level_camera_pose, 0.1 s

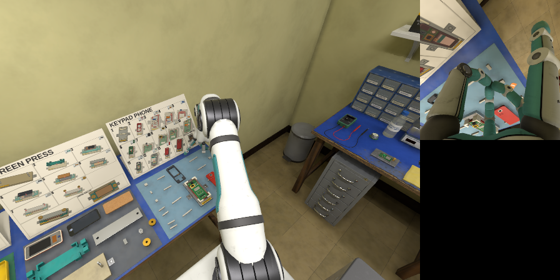R -32 808 780, 0 100 0, 60 0 -80, 5, tips 0 -10 132, 101 -33 139, 7 8 132, -7 8 132, -98 -32 141. Base. Camera 850, 0 69 73, 100 0 0
R492702445500600500560500420005t500500500i500500500m500500500r500500500l500500500 B500500500

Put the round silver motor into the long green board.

R494701434500600500561500420002t500501499m498499499r502500499
